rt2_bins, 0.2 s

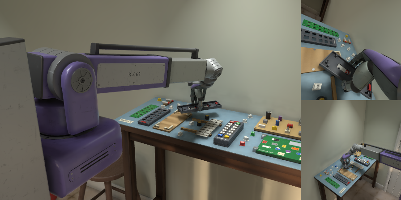R 782 -10 61, 5 2 -100, 67 74 5, 53, tips 15 12 123, 21 80 123, 4 80 123, -12 80 119, -27 76 107. Base. Camera -411 -571 559, 78 53 -34, 55 -83 -3

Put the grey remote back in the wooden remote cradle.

0 102 146 128 130 124 177 151 128 128 128 128 128 128 128 128 128 128 128 128 128 128 128 128 128 128
